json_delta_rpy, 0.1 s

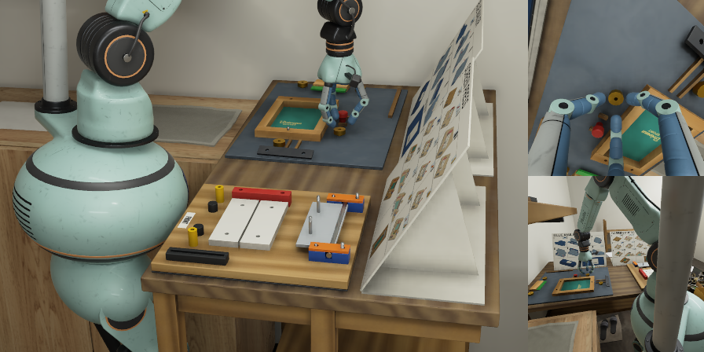R 482 -19 49, 0 0 -100, -73 69 0, 35, tips 0 -26 147, 22 13 146, -22 13 146. Base. Camera -561 -1524 766, 44 79 -42, 86 -50 -3

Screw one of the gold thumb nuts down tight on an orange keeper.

{"arm": {"grip": 0.26}}
